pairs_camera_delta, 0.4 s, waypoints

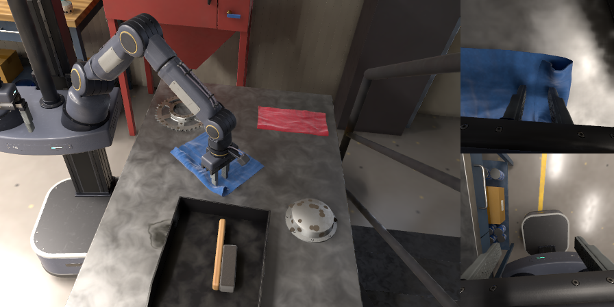R -577 -69 970, -5 71 70, -100 0 -7, 110. L -32 76 1180, -3 70 72, -71 49 -51, 32. Camera 903, 4 -71 -70

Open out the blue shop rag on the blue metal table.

R: position x=+0 y=+0 z=+0 | L: position x=+0 y=+3 z=+4 rotation rx=+0.1 ry=+0.3 rz=-0.3
